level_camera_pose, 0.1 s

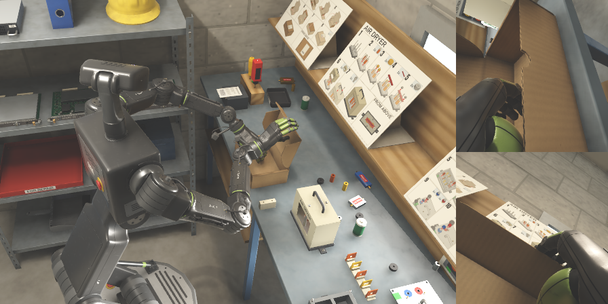R 287 1042 1293, 89 21 41, 18 -98 10, 60, tips 15 10 124, 21 84 125, 4 85 125, -12 85 122, -27 85 109. L 164 1253 1368, 33 92 22, -61 3 79, 59, tips 13 -11 124, 20 -87 125, 4 -84 125, -13 -85 122, -27 -87 109. Base. Camera 2121, 3 67 74, 100 -4 0
R572760573589521541518402510060t500500500i500500500m500500500r500500500l500500500 L541813592533592522439503579059t500500500i500500500m500500500r500500500l500500500 B500500500

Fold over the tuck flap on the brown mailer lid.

R572762573589523540521403510057i500493500 L539817592531592525439499579060t502501500i501501500r500499500
